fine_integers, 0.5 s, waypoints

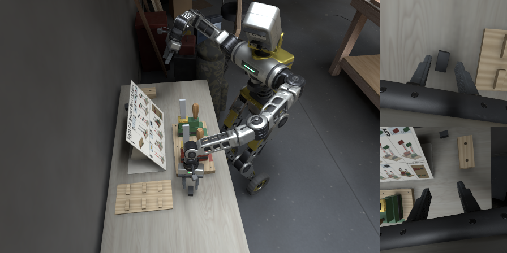R 385 -358 329, 40 -14 -91, -34 -94 0, 49. L 633 233 58, 16 20 -97, 79 -61 0, 44. Base. Camera 964 720 1102, -38 -56 -74, -82 57 -1
38490,-35766,32946,29501,-5197,6561,4890,63324,23275,5833,-26980,-13264,-3558,4414,0,0,0

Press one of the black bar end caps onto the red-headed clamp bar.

38501,-35776,32938,29499,-5193,6559,4890,63194,23239,1736,-26977,-13258,-3561,4413,1,6,-3
